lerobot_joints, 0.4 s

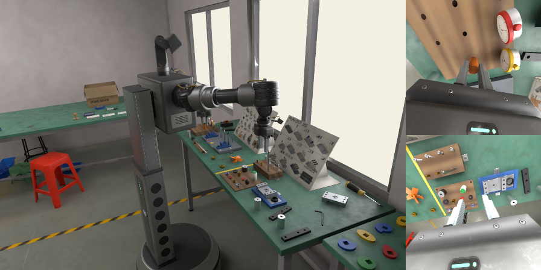R joints 116 70 -123 130 -78 1 -22, 364 -432 217, 0 0 -100, -17 -98 0, 41. L joints 90 47 -124 81 -57 6 -4, 534 444 71, 0 0 -100, 76 -64 0, 21. Torso joints 812. Base. Camera -528 -1410 810, 46 81 -36, 86 -51 -7
{"right_j1.pos": 115.9, "right_j2.pos": 70.1, "right_j3.pos": -122.6, "right_j4.pos": 130.4, "right_j5.pos": -78.3, "right_j6.pos": 1.4, "right_j7.pos": -22.0, "right_grip.pos": 37, "left_j1.pos": 90.3, "left_j2.pos": 46.7, "left_j3.pos": -124.1, "left_j4.pos": 80.8, "left_j5.pos": -56.5, "left_j6.pos": 5.6, "left_j7.pos": -4.4, "left_grip.pos": 19, "t1.pos": 812.0, "forward.pos": 0.0, "left.pos": 0.0, "turn_left.pos": 0.0}

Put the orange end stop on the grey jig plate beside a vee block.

{"right_j1.pos": 115.9, "right_j2.pos": 70.2, "right_j3.pos": -122.6, "right_j4.pos": 130.5, "right_j5.pos": -78.3, "right_j6.pos": 1.3, "right_j7.pos": -22.0, "right_grip.pos": 37, "left_j1.pos": 92.1, "left_j2.pos": 47.4, "left_j3.pos": -123.7, "left_j4.pos": 82.4, "left_j5.pos": -58.2, "left_j6.pos": 5.7, "left_j7.pos": -4.0, "left_grip.pos": 0, "t1.pos": 812.1, "forward.pos": 0.0, "left.pos": 0.0, "turn_left.pos": 0.0}
